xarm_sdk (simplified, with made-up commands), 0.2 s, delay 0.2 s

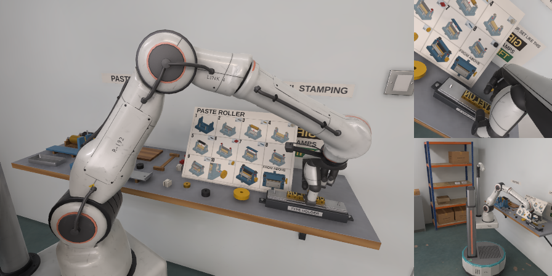R 569 -340 52, 2 5 -100, 94 34 4, 27, tips 23 33 155, 23 100 156, 9 62 105, -14 57 94, -31 56 85. Base. Camera -119 -447 452, 76 56 -33, 60 -80 2
arm.set_servo_cartesian([568.9, -340.2, 52.2, 177.7, -2.3, 109.8])
arm.set_gripper_position(168)
arm.move_thumb(23.2, 32.9, 155.0)
arm.move_index(23.4, 100.1, 156.4)
arm.move_middle(9.1, 62.2, 105.5)
arm.move_ring(-14.3, 57.3, 94.1)
arm.move_little(-30.7, 55.8, 84.6)
base.move(0.0, 0.0, 0.0)

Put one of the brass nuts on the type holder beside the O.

arm.set_servo_cartesian([619.5, -341.0, 66.4, 178.4, -1.1, 121.5])
arm.move_thumb(23.2, 33.1, 155.0)
arm.move_index(23.2, 100.1, 156.4)
arm.move_middle(9.2, 62.2, 105.6)
arm.move_ring(-14.4, 57.3, 93.5)
arm.move_little(-29.7, 56.0, 84.3)
base.move(0.0, -0.1, 0.0)
